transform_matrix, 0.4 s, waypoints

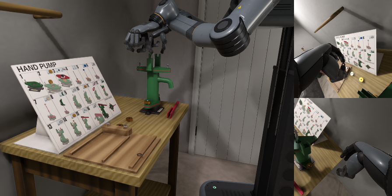R 508 -192 265, -2 16 -99, 99 13 0, 38, tips 17 19 123, 26 74 125, 6 74 125, -13 40 66. L 565 132 273, 17 7 -98, -72 -67 -17, 2, tips 17 -32 108, 25 -57 109, 6 -45 63, -13 -42 57. Base. Camera 397 1016 326, 13 -96 -26, -99 -14 1
right matrix: -0.125 0.992 -0.024 0.508 0.978 0.127 0.163 -0.192 0.165 -0.003 -0.986 0.265; gripper: 0.038; thumb: 0.017 0.019 0.123; index: 0.026 0.074 0.125; middle: 0.006 0.074 0.125; ring: -0.013 0.040 0.066
left matrix: 0.668 -0.724 0.173 0.565 -0.742 -0.668 0.067 0.132 0.067 -0.173 -0.983 0.273; gripper: 0.002; thumb: 0.017 -0.032 0.108; index: 0.025 -0.057 0.109; middle: 0.006 -0.045 0.063; ring: -0.013 -0.042 0.057
base: 0.000 0.000 0.000

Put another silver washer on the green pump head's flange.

right matrix: -0.125 0.992 -0.024 0.508 0.978 0.127 0.164 -0.192 0.166 -0.003 -0.986 0.265; ring: -0.013 0.040 0.067
left matrix: 0.574 -0.790 0.215 0.575 -0.816 -0.573 0.071 0.036 0.067 -0.217 -0.974 0.267; gripper: 0.000; thumb: 0.018 -0.038 0.105; index: 0.025 -0.051 0.106; middle: 0.006 -0.044 0.064; ring: -0.013 -0.041 0.058
